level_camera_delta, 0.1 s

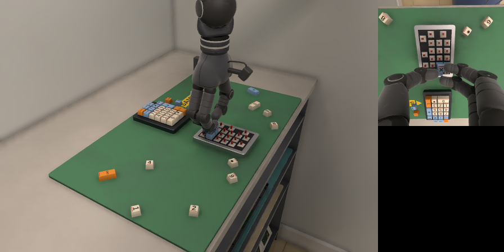R 51 404 628, 0 100 -1, -58 -1 -81, 4, tips 0 -16 159, 15 15 161, -15 7 158. Base. Camera 458, -1 55 83, 100 1 0

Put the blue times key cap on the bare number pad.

R508504518501499500496t500505497i500492495m500500500 B500500500
